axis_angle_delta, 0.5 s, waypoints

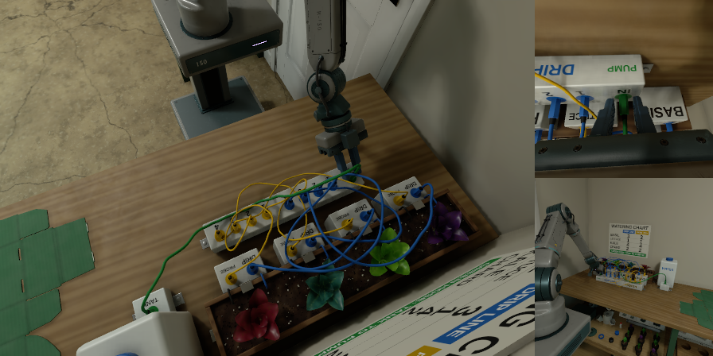R 697 139 64, 71 5 -70, -8 100 -1, 25. Camera 891 -186 714, -37 18 -91, 43 90 0

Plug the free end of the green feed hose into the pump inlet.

position: -2.0 -0.2 2.4; rotation: 0.30 0.92 0.25 0.5
